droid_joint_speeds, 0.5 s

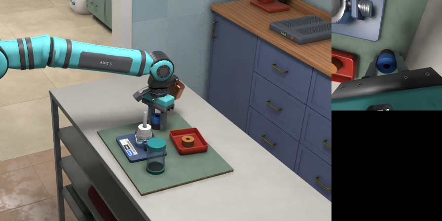R joints -11 16 88 0 76 -30, 803 137 24, 0 0 -100, -64 77 0, 41. Camera 537 -1515 1024, 15 86 -49, 99 -15 4

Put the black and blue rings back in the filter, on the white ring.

[0.03, -0.05, -0.15, 0.00, 0.20, -0.39, 0.66]
